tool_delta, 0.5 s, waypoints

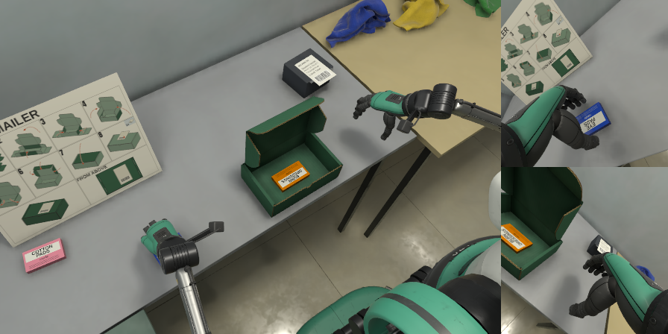R 349 850 662, -7 100 5, -69 -9 72, 78, tips 15 0 125, 21 93 125, 4 93 125, -12 94 122, -27 92 108. L -175 941 348, -1 100 2, 60 2 -80, 73, tips 15 -3 125, 21 -91 126, 4 -91 126, -13 -91 122, -27 -92 108. Base. Camera 1777, 2 85 52, 100 -2 0

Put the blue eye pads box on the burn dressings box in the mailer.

R500500500500500500500t500500500i500500500m500500500r500500500l499503499 L500501521500500500499t500500500i500501500m500500500r500501500l500500500 B500500500
